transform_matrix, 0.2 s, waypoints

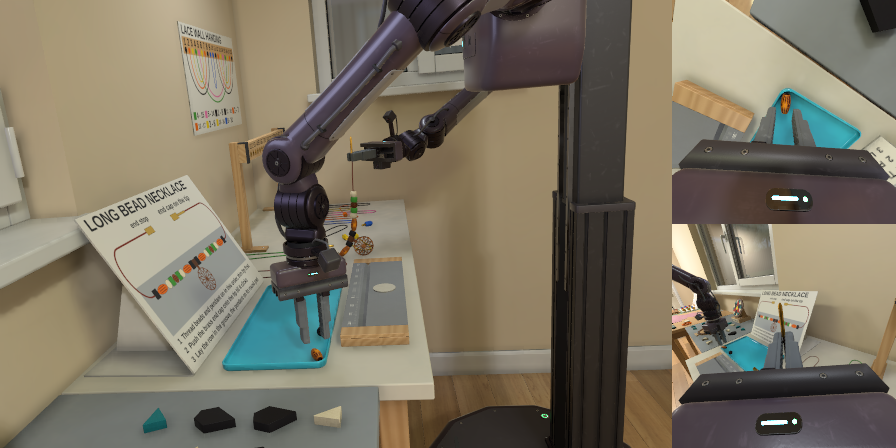R 396 -176 259, 71 70 -1, 70 -71 -1, 4. L 441 375 50, 0 0 -100, 90 44 0, 22. Base. Camera 305 1141 417, 11 -96 -24, -99 -9 -8
right matrix: 0.012 0.702 0.712 0.396 -0.005 -0.713 0.702 -0.176 1.000 -0.012 -0.005 0.259; gripper: 0.004
left matrix: -0.439 0.899 -0.001 0.441 0.899 0.439 -0.001 0.375 -0.001 -0.002 -1.000 0.050; gripper: 0.022
base: 0.000 0.000 0.000

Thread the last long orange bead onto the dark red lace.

right matrix: 0.013 0.702 0.712 0.396 -0.003 -0.712 0.702 -0.176 1.000 -0.011 -0.007 0.259; gripper: 0.000
left matrix: -0.439 0.899 -0.001 0.443 0.899 0.439 -0.002 0.375 -0.001 -0.002 -1.000 0.044
